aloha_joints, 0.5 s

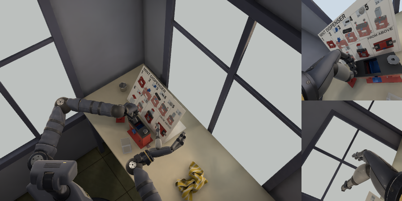R joints 139 51 -105 126 -152 85 7, 545 -203 552, 89 39 23, 40 -92 0, 96, tips 15 -12 123, 21 106 124, 4 106 125, -13 107 122, -28 104 102. L joints 97 34 -88 95 61 -82 71, 623 133 172, 0 0 -100, -99 -15 0, 18, tips 15 -30 124, 25 -63 126, 6 -63 125, -10 -40 60, -21 -40 54. Torso joints 665. Base. Camera 68 -523 1686, 40 36 -84, 67 -74 0
[1.686, 0.595, -1.539, 1.660, 1.069, -1.437, 1.232, 0.19, 0.015, -0.030, 0.124, 0.025, -0.063, 0.126, 0.006, -0.063, 0.125, -0.010, -0.040, 0.060, -0.021, -0.040, 0.054, 2.427, 0.897, -1.835, 2.204, -2.655, 1.487, 0.115, 1.00, 0.015, -0.012, 0.123, 0.021, 0.106, 0.124, 0.004, 0.106, 0.125, -0.013, 0.107, 0.122, -0.028, 0.104, 0.102, 0.665, 0.000, 0.000, 0.000]

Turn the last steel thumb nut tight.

[1.590, 0.706, -1.403, 1.497, 1.598, -1.105, -0.037, 0.03, 0.017, -0.044, 0.120, 0.022, -0.053, 0.123, 0.006, -0.056, 0.122, -0.010, -0.041, 0.057, -0.021, -0.041, 0.051, 2.433, 0.896, -1.831, 2.200, -2.648, 1.486, 0.109, 1.00, 0.015, -0.012, 0.123, 0.021, 0.106, 0.124, 0.004, 0.106, 0.125, -0.013, 0.107, 0.122, -0.028, 0.104, 0.102, 0.663, 0.000, 0.000, 0.000]
